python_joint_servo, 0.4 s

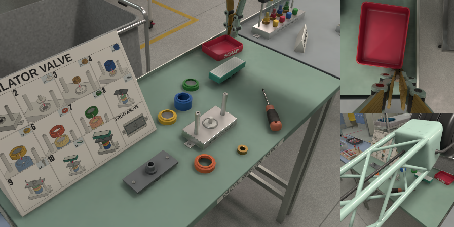R joints 1 71 39 0 70 -82, 1114 -28 36, 0 0 -100, 99 -16 0, 11. Torso joints 156. Camera 379 1066 736, 53 -54 -66, -71 -70 0
arm.servo_j([0.025, 1.238, 0.685, -0.001, 1.222, -1.436])
arm.gripper.move(0.011)
torso.move(0.156)

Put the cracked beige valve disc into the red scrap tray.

arm.servo_j([0.027, 1.228, 0.690, -0.001, 1.226, -1.437])
arm.gripper.move(0.000)
